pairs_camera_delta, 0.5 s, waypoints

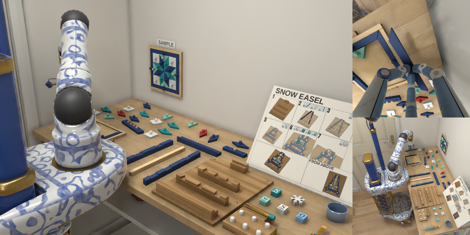R -447 -44 1743, 0 92 39, 13 -38 91, 8, tips 0 -11 146, 10 6 146, -11 7 146. Base. Camera 696, 0 -93 -37

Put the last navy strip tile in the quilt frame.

position x=+64 y=-2 z=-21 rotation rx=-0.3 ry=+37.2 rz=+15.2 grip=-8 thumb thumb_x=+0 thumb_y=+6 thumb_z=-3 index index_x=-8 index_y=-4 index_z=-5 middle middle_x=+8 middle_y=-4 middle_z=-4
